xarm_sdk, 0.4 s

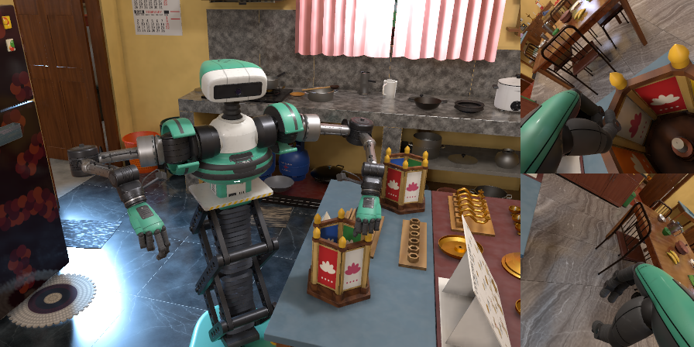R 395 -402 331, 0 0 -100, 96 26 0, 34, tips 15 22 124, 24 71 125, 6 71 125, -10 40 66, -21 39 60. L 471 247 226, 1 0 -100, -73 69 -1, 0, tips 35 -65 102, 21 -42 64, 5 -40 63, -10 -37 58, -22 -37 55. Base. Camera 1491 -624 1031, -82 41 -40, 45 89 -2
right.set_servo_cartesian([394.6, -401.7, 331.3, -179.9, 0.1, 105.2])
right.set_gripper_position(301)
right.move_thumb(15.4, 22.2, 124.1)
right.move_index(23.6, 70.9, 125.3)
right.move_middle(6.2, 71.5, 125.4)
right.move_ring(-9.9, 40.1, 66.2)
right.move_little(-21.2, 39.1, 59.8)
left.set_servo_cartesian([471.5, 247.0, 226.2, -179.3, 0.5, -133.3])
left.set_gripper_position(0)
left.move_thumb(34.7, -65.2, 102.0)
left.move_index(20.8, -41.9, 64.0)
left.move_middle(5.3, -40.4, 62.6)
left.move_ring(-9.7, -37.4, 57.8)
left.move_little(-22.0, -37.3, 54.6)
base.move(0.0, 0.0, 0.0)

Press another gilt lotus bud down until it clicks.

right.set_servo_cartesian([396.6, -400.4, 331.0, -179.7, 0.1, 105.2])
right.set_gripper_position(307)
right.move_thumb(15.4, 22.1, 124.1)
right.move_index(23.6, 70.8, 125.3)
right.move_ring(-9.9, 40.0, 66.4)
right.move_little(-20.5, 39.0, 59.2)
left.set_servo_cartesian([469.8, 249.4, 211.0, -180.2, -0.3, -133.3])
left.move_thumb(34.1, -65.5, 101.7)
left.move_index(20.8, -41.8, 63.7)
left.move_middle(5.2, -40.3, 65.2)
left.move_ring(-10.6, -38.4, 59.3)
left.move_little(-21.8, -37.4, 54.6)
